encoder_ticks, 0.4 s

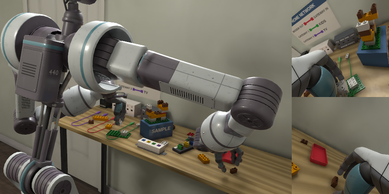R joints 70 82 -101 120 -12 -60 113, 535 -502 832, 30 -17 -94, 86 -37 34, 46, tips 21 25 153, 30 91 155, 6 91 155. L joints 25 28 -35 132 -2 -101 57, 513 129 884, 0 -1 -100, -95 -30 0, 27, tips 22 -34 153, 30 -80 155, 5 -83 154. Torso joints 529. Base. Camera -745 -894 1547, 79 53 -31, 57 -82 5
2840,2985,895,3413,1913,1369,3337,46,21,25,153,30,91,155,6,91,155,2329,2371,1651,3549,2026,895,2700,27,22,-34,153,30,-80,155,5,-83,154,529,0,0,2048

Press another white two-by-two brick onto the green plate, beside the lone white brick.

2841,2985,895,3414,1914,1368,3336,46,22,25,153,30,90,155,6,92,155,2294,2383,1682,3493,1987,927,2768,12,23,-48,149,30,-72,152,6,-78,153,529,0,0,2048
